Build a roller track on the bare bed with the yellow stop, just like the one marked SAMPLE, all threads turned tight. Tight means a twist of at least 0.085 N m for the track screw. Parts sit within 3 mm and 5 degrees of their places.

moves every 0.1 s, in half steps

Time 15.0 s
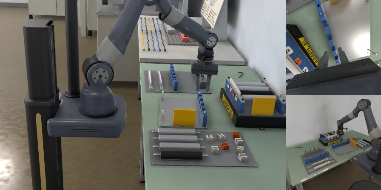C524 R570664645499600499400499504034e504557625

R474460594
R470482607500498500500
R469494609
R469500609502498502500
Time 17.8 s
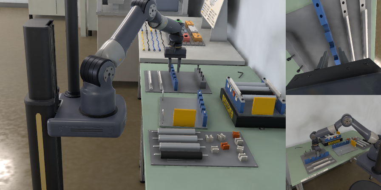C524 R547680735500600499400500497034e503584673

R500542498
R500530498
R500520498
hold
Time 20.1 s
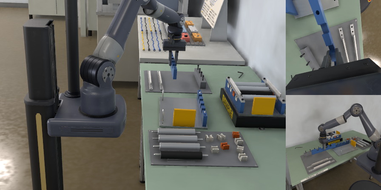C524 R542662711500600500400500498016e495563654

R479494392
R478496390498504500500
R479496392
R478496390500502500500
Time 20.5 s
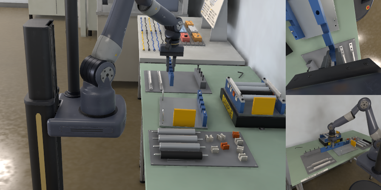C524 R537662688500600500400500500016e489554640

R480496390500502500500
R481496392
R479496392498502500500
R478494390
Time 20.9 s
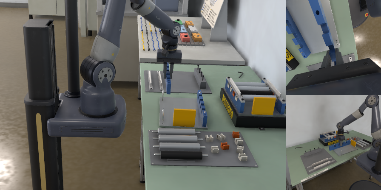C524 R533662664500600500400500502016e481548627

R481494394500504500500
R482498400
R486512419
R490524445
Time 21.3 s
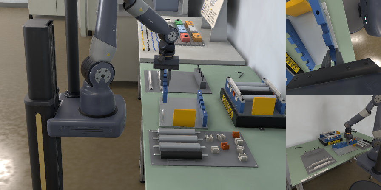C524 R529663644500600501400500503016e474546618

R497528470
R500526488
R500514498
hold
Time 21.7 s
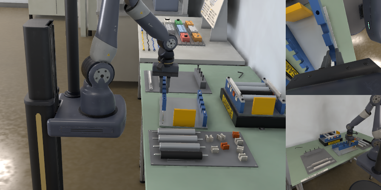C524 R528669640499600500400499503016e478547619

hold
hold
R498502498500502500500
R498508498
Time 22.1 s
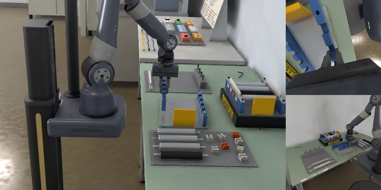C524 R528670640499600500400499504016e478547619

R498510498
R498510500
R498508500
R498508498
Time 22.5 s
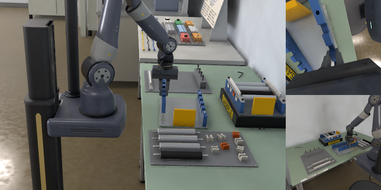C524 R528673640500600500400500504016e480547620

hold
R500498498500502500500
hold
hold
R498506498
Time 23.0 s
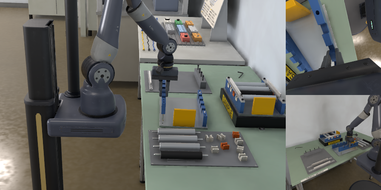C524 R528673640500600500400500504016e481547620

R498516498
R498530498
R498538498
R498536498
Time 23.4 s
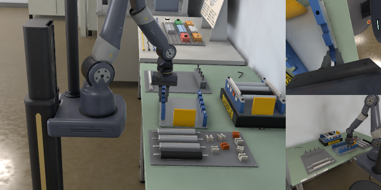C524 R528681640500600500400500504016e487549623

R498530498
R498520498
R498514498
hold
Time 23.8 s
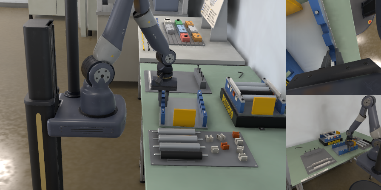C524 R528685640500600500400500504016e492552625

R498500498
hold
hold
R498504498500502500518
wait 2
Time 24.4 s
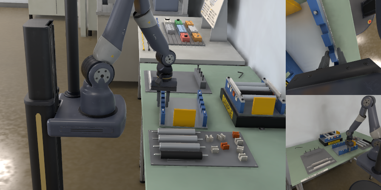C524 R528686640499600500400499504030e493552625

hold
hold
hold
R500484498
R502468498
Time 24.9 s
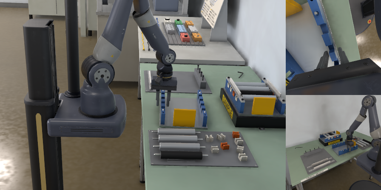C524 R528684640500600500400500505034e492551625

R501444496
R505428491500504500496
R516432475500516500500
R531448456500528500500
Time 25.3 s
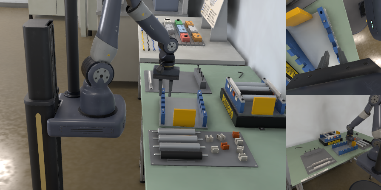C524 R530670637500600500401500513030e480547619

R545470433500542500500
R558488417500552500500
R563498410500558500500
R564502405498560500500
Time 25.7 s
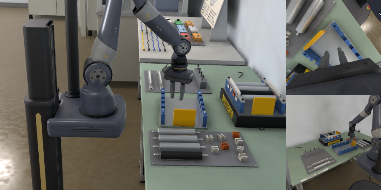C524 R542668619500600501413499550030e483548614

R564502405498560500500
R564502405498560500500
R564500405500562500500
R564500405500560498500
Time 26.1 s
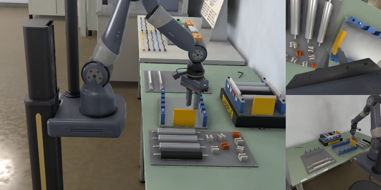C524 R556668599499600501444499583030e494551607

R563502408498558500500
R561506410498558500500
R551518424498550500500
R540532442498538498500
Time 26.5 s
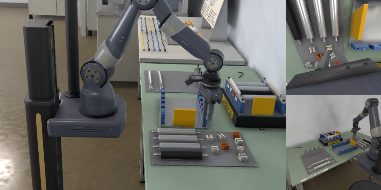C524 R568670582499600500480499598030e505557599

R528546463498524498500
R514552477500514498500
R506546489500508500500
R501534496
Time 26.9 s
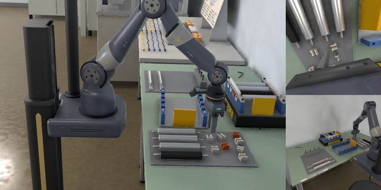C524 R572680577499600500490500600030e513563595

R500518500
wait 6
R498500500
hold
hold
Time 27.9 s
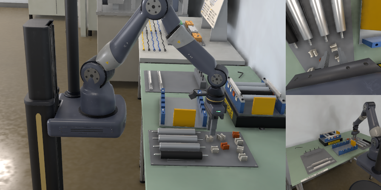C524 R572682577499600500490500599030e514564594

hold
R496506503
R493518505
R492530503
R496536501
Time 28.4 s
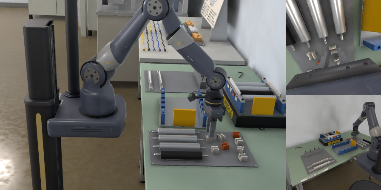C524 R571686578499600500490500599030e516566594

R498532500
R498522500
hold
R498502500
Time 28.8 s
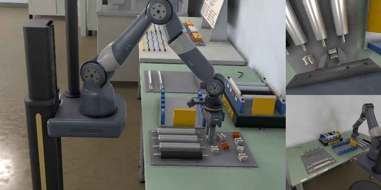C524 R571691578499600500490500599030e518568593

R498500500500500498470
hold
hold
hold
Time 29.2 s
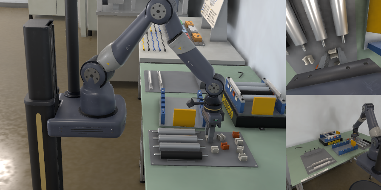C524 R570691578500600500490500599027e518568594

hold
hold
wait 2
R500486500
R500470500
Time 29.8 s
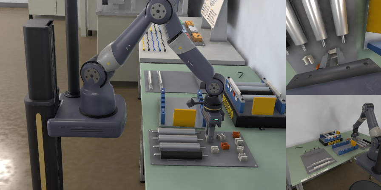C524 R571690578500600500490500599023e518568594

R499444504500498500500
R498426511500494502500
R497420529500484500500
R499428551500474500500
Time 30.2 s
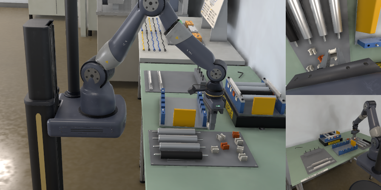C524 R571676581500600500484500599023e510561597

R500450577500462500500
R501472595500450502500
R498490604500446502500
R500496606502446500500
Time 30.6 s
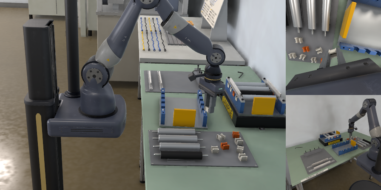C524 R571669600499600499452500588023e506557607

R501498608502444500500
R499500608502444500500
R499500608502446500500
R501500608502444500500
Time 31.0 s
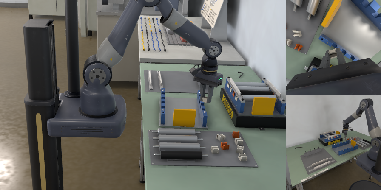C524 R571669623499600499421500561023e506557616

R501498608500444500500
R498498604500446500500
R499500600502448500500
R500504589502454500500
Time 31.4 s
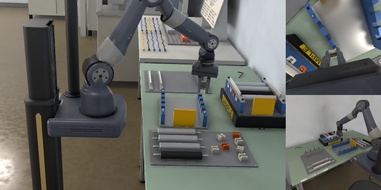C524 R572669646499600499403500523023e508560626

R500514567502466500500
R498526545502476500500
R498530523502486500500
R499526508
